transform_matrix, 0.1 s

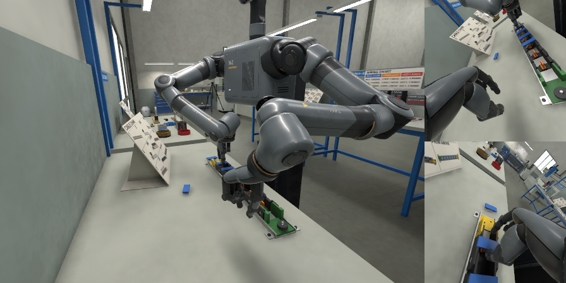R 169 -87 65, -1 -3 -100, -43 -90 3, 23, tips 16 19 123, 26 71 125, 6 44 67, -13 42 59. L 385 353 120, 1 -4 -100, -16 99 -4, 12, tips 17 -26 123, 25 -66 125, 6 -44 75, -13 -40 67. Base. Camera 657 702 410, -47 -84 -27, -87 49 -3
right matrix: 0.901 -0.434 -0.006 0.169 -0.433 -0.901 -0.034 -0.087 0.009 0.034 -0.999 0.065; gripper: 0.023; thumb: 0.016 0.019 0.123; index: 0.026 0.071 0.125; middle: 0.006 0.044 0.067; ring: -0.013 0.042 0.059
left matrix: -0.988 -0.157 0.012 0.385 -0.157 0.987 -0.037 0.353 -0.006 -0.039 -0.999 0.120; gripper: 0.012; thumb: 0.017 -0.026 0.123; index: 0.025 -0.066 0.125; middle: 0.006 -0.044 0.075; ring: -0.013 -0.040 0.067
base: 0.000 0.000 0.000

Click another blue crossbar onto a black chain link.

right matrix: 0.901 -0.433 -0.007 0.169 -0.433 -0.901 -0.035 -0.087 0.009 0.035 -0.999 0.065; gripper: 0.033; thumb: 0.016 0.013 0.123; index: 0.026 0.080 0.125; middle: 0.006 0.044 0.073; ring: -0.013 0.041 0.065
left matrix: -0.988 -0.157 0.011 0.385 -0.157 0.987 -0.037 0.353 -0.005 -0.039 -0.999 0.120; middle: 0.006 -0.043 0.075; ring: -0.013 -0.040 0.066
